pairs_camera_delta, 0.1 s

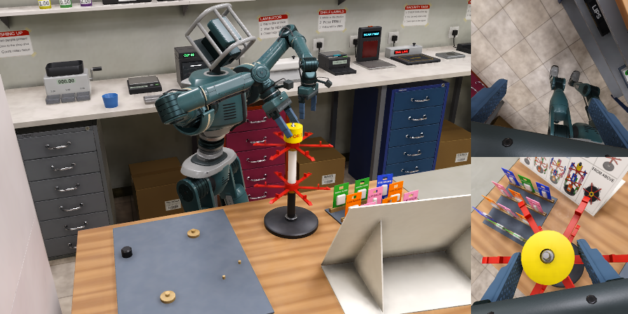R 187 -90 1467, 54 83 9, -45 39 -80, 73. L 317 -197 1970, 3 91 42, -53 37 -76, 110. Base. Camera 907, -3 -91 -42

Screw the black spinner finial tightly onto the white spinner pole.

R: position x=-5 y=-27 z=-18 rotation rx=+0.2 ry=+0.6 rz=+0.5 | L: position x=+0 y=+0 z=+0 | base forward=+0 left=+0 turn_left=+0.0
